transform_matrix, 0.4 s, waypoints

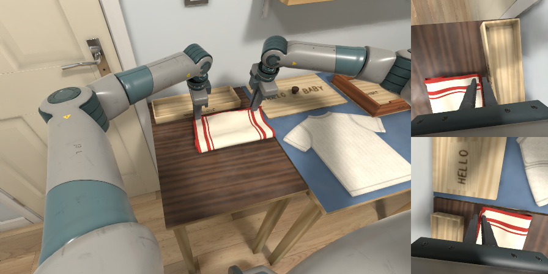R 708 -159 55, 24 0 -97, -97 1 -24, 11. L 724 69 55, 24 -1 -97, 97 -1 24, 18. Base. Camera 104 182 598, 66 -15 -73, -25 -97 -2
right matrix: -0.012 -0.970 0.243 0.708 -1.000 0.012 -0.001 -0.159 -0.002 -0.243 -0.970 0.055; gripper: 0.011
left matrix: 0.015 0.969 0.245 0.724 1.000 -0.013 -0.008 0.069 -0.005 0.245 -0.970 0.055; gripper: 0.018
base: 0.000 0.000 0.000

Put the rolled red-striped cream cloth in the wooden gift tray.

right matrix: -0.013 -0.971 0.239 0.707 -1.000 0.013 0.000 -0.160 -0.003 -0.239 -0.971 0.054; gripper: 0.026
left matrix: 0.021 0.970 0.243 0.723 1.000 -0.019 -0.007 0.070 -0.002 0.243 -0.970 0.054; gripper: 0.085
